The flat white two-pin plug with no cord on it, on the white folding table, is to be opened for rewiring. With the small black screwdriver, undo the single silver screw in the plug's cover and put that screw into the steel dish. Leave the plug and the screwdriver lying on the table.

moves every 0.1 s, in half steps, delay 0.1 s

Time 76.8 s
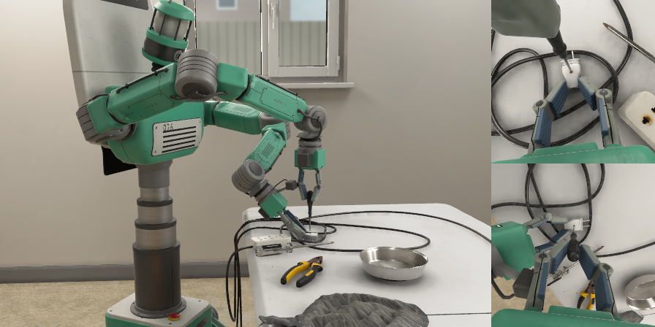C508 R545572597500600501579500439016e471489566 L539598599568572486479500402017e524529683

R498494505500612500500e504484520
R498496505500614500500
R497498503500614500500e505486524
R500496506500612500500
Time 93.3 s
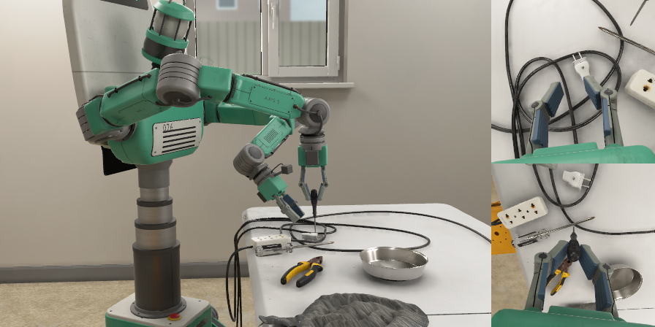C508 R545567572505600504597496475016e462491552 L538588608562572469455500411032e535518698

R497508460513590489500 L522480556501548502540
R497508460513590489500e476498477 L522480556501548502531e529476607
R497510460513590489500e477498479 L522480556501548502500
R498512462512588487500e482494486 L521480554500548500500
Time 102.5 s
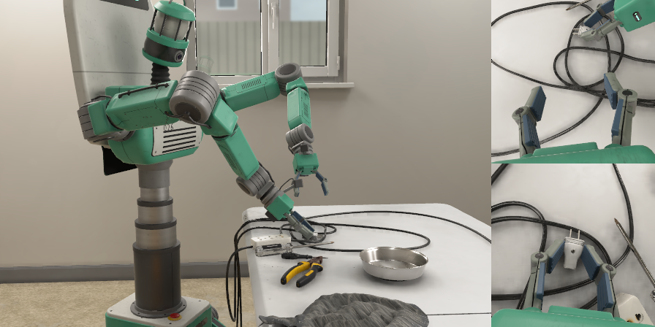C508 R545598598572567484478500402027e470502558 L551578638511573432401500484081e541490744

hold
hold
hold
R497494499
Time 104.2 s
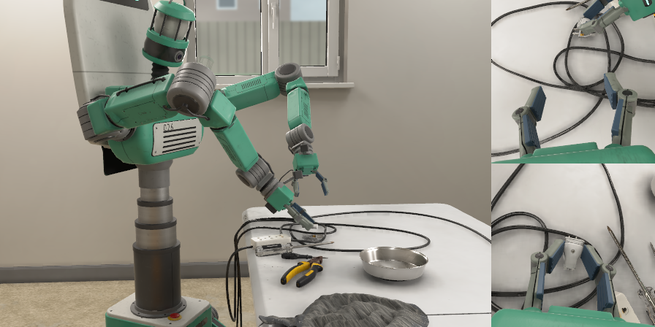C508 R545592598573567484478500402027e468497557 L551578638511573432401500484081e541490744

R499466496479476517500e498434533
R503458490468464521500e500414554
R514464475457456523500
R520476458450450521500
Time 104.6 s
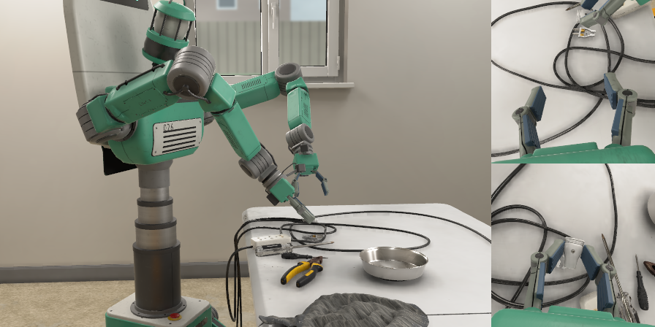C508 R545586597568572485496484401027e468485564 L551578638511573432401500484081e541490744

R525484447448444520500
R528486444447442518500
R528486444445444519500e519474592
R528486444445444517500e522486595
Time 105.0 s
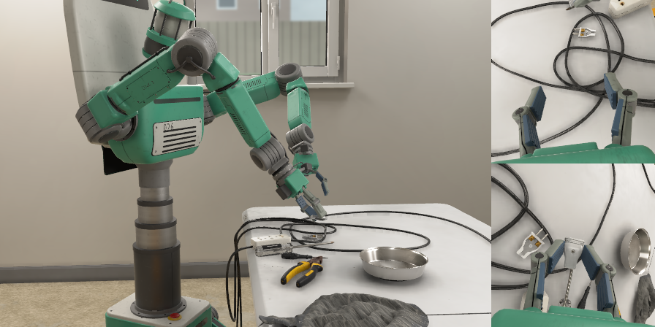C508 R551583586563576484538452421027e469473578 L551578638511573432401500484081e541490744

R529486443445444517500
R528490440445444519500
R530492435445446519500
R533494429445446517500
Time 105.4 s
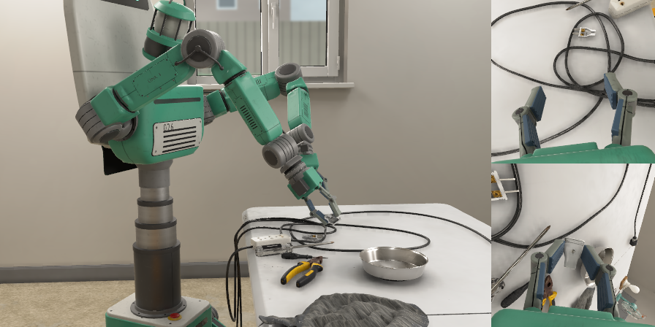C508 R557581574559577478570437467027e473471595 L551578638511573432401500484081e541490744

R537498423442448516500
R542500415440448517500
R543502412440450517500
R542504410441450514500
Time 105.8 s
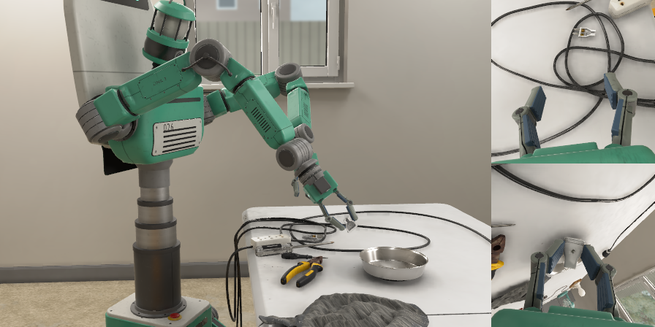C508 R566581558559575469581446524027e478480599 L551578638511573432401500484081e541490744

R543504408441448514500
R543504408441450514500
R540506416442454512500e509574441
R536512426446458506500
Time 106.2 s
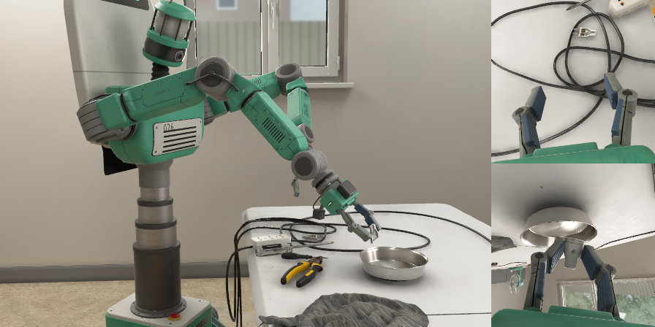C508 R576582538563567462567477570027e482493592 L551578638511573432401500484081e541490744

R522524442450470494500
R507538463462484479500e482566404
R498536488475496469500e482564421
R496526500482500466500
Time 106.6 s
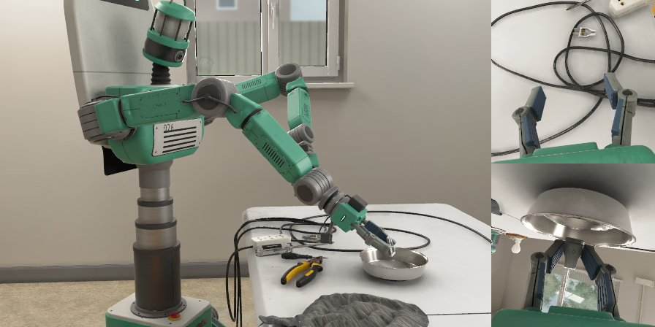C508 R581588528573552456552501586027e480504577 L551578638511573432401500484081e541490745

R494516502485500472500e501554491
R494508502489500478500e522540545
R499496503492500484500e524530555
R500492504494500490500
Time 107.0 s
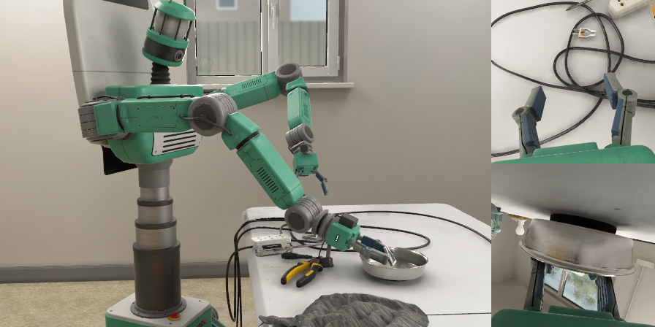C508 R580592527581531451551500586027e481513574 L551578638511573432401500484081e541490745

hold
hold
hold
R498492501504500505500
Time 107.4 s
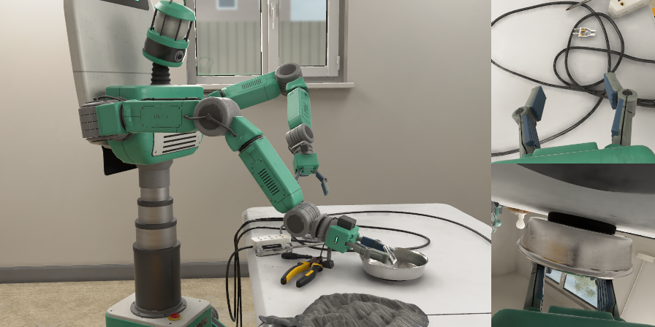C508 R580592528583526450551500586027e482515578 L551578638511573432401500484081e541490745

R498486501506500510500
R499474498512500521500
R497468499519502531500
R494464502525504535500
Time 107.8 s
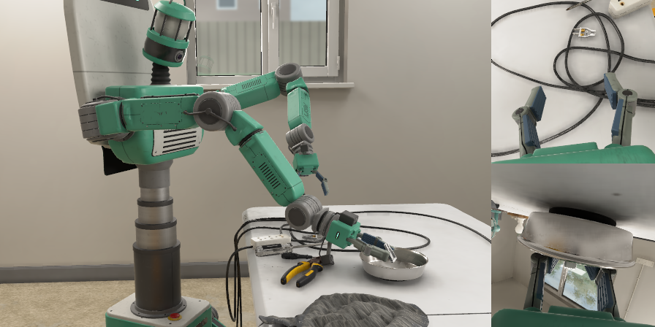C508 R581590528580535452551500586027e482510578 L551578638511573432401500484081e541490744

R491466514530506533500e503460531
R480470536540518519500e504458543
R466478561550532502500e505454562
R455486578557544491500e502452566
